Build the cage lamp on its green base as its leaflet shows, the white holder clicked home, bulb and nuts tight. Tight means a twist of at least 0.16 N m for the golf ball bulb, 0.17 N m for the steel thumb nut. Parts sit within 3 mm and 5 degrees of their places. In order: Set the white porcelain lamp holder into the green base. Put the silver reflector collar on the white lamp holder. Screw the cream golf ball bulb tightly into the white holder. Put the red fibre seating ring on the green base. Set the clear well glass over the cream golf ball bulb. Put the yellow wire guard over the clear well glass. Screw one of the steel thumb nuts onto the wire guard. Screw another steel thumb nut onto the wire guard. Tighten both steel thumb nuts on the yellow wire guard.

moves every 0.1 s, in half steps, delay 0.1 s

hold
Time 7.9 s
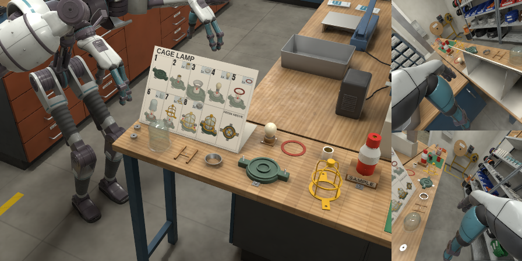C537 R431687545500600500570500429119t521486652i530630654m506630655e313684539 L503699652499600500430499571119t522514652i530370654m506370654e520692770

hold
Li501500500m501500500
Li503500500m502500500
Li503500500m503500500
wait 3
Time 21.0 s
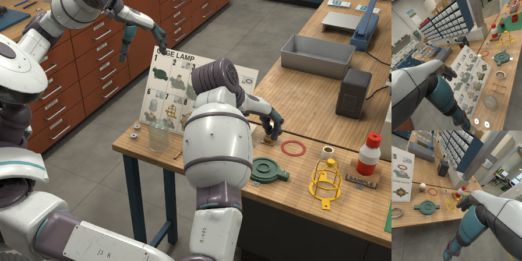C537 R533687480500600500590500545119t521486652i534630654m509630655e503684366 L453677581500600499411499455119t522514652i534371654m509370654e354681633

B508457529
B508457529
B508457530
B508457530
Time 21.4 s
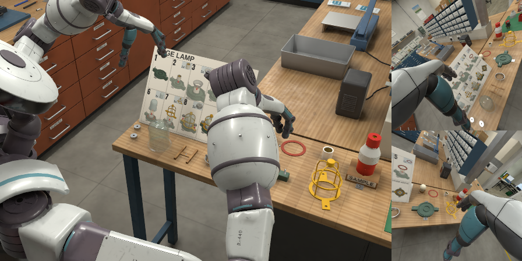C537 R541687481500600500586500552119t521486652i534630654m509630655e520684364 L453677575500600499415499448119t522514652i534371654m509370654e351681619

B508456530
B508456530
B508456530
B509456530
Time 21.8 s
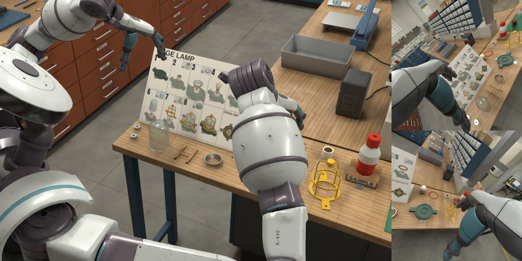C537 R550687483500600500581500559119t521486652i534630654m509630655e539684365 L454677569500600499419499441119t522514652i534371654m509370654e348681604

B509456530
B508457530
B508457529
B508457529
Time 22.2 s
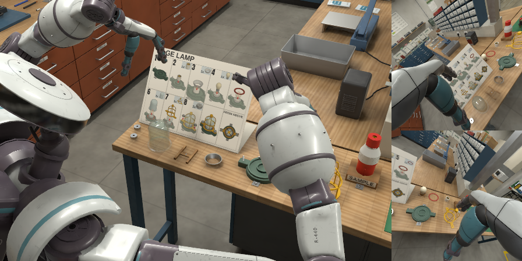C537 R558687485500600500576500566119t521486652i534630654m509630655e557684367 L456677563500600499425499434119t522514652i534371654m509370654e347681589

B508458529
B508459529
B507459528
B507460527
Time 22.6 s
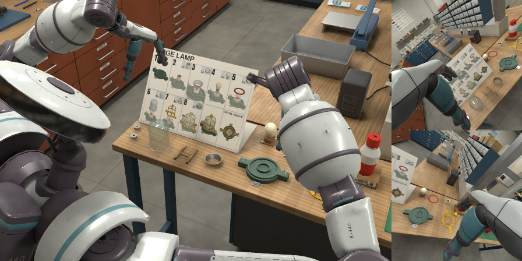C537 R566687488500600500570500571119t521486652i534630654m509630655e575684370 L457677557500600499430499428119t522514652i534371654m509370654e347681574

B507461527
B507462526
B507462526
B507463525
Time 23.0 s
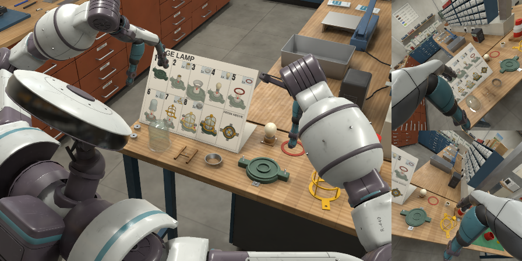C537 R573687491500600500564500577119t521486652i534630654m509630655e591684374 L459677552500600499436499423119t522514652i534371654m509370654e348681560

B507465524
B506466523
B506468522
B505469522
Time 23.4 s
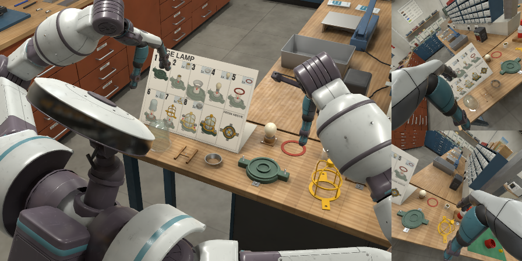C537 R579687495500600500559500581119t521486652i534630654m509630655e605684379 L462677547500600499441499419119t522514652i534371654m509370654e350681548

B505470520
B505471519
B505473518
B505475518
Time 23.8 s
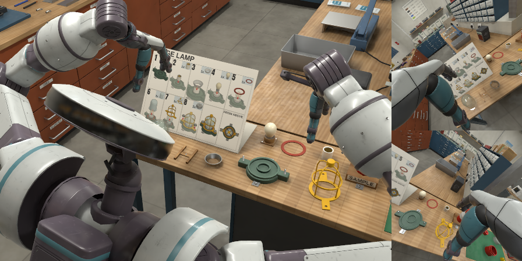C537 R584687498500600500554500584119t521486652i534630654m509630655e616684384 L464677543500600499446499416119t522514652i534371654m509370654e352681538

B504476517
B504478515
B503479514
B503481513
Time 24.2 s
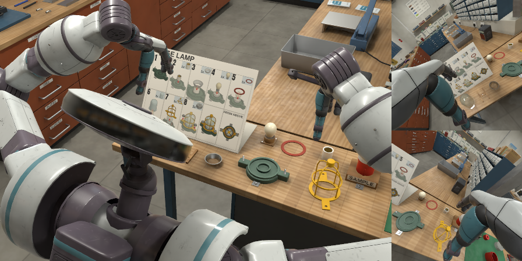C537 R588687501500600500550500587119t521486652i534630654m509630655e626684389 L465677541500600499450499413119t522514652i534371654m509370654e354681530

B503483512
B503485510
B502487509
B502489508
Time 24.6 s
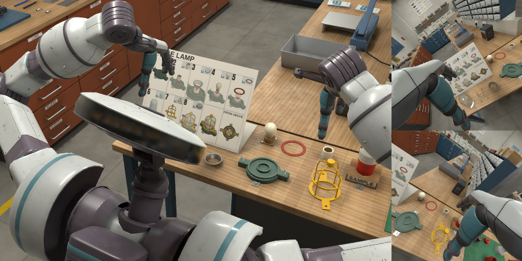C537 R591687503500600500547500588119t521486652i534630654m509630655e632684392 L467677539500600499453499412119t522514652i534371654m509370654e356681524

B502491506
B501492505
B501494504
B501496503
